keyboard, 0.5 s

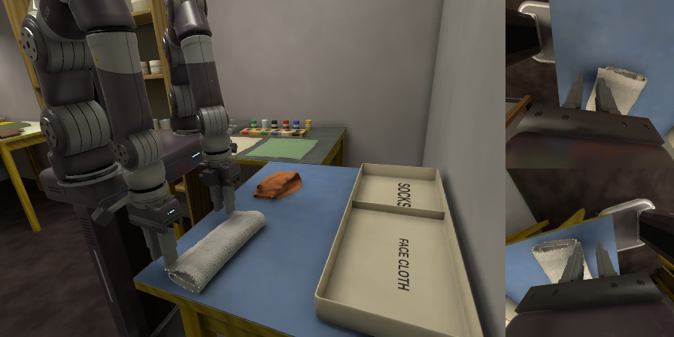R -210 347 475, 0 100 0, -86 0 52, 26. L -104 344 650, 0 100 0, 86 0 -51, 26. Base. Camera 1188, -3 35 94, 100 9 0

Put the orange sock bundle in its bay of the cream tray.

R> d11 r29 s13 i3 e26 j1 z10 L> d38 r30 w45 i1 q26 l3 z23
